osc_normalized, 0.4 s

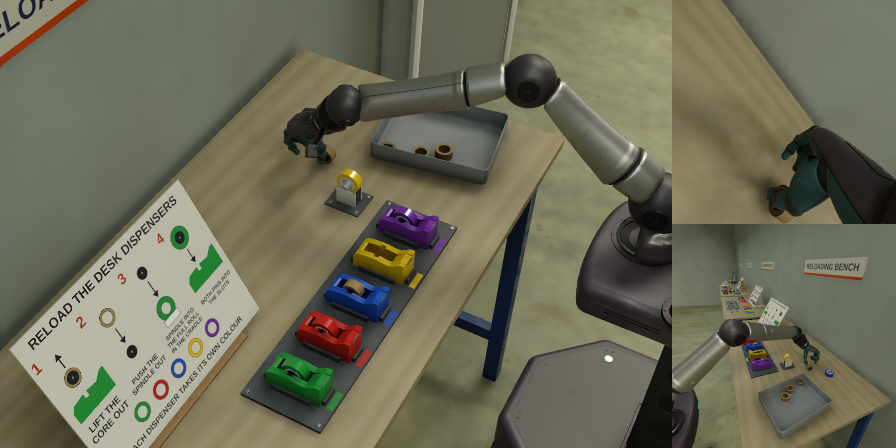R 768 126 26, 0 -26 -97, 100 0 0, 28, tips 15 17 125, 15 76 126, 7 43 74, -10 40 66, -21 39 60. Base. Camera -68 1479 1440, 34 -61 -72, -87 -49 0

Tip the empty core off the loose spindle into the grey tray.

[0.000, -0.028, -0.005, 0.000, 0.000, 0.000, 0.41, 0.000, 0.000, 0.000, 0.000, 0.000, 0.000, 0.000, 0.000, 0.000, 0.000, 0.000, 0.000, 0.000, 0.000, 0.000, 0.000, 0.000, 0.000]
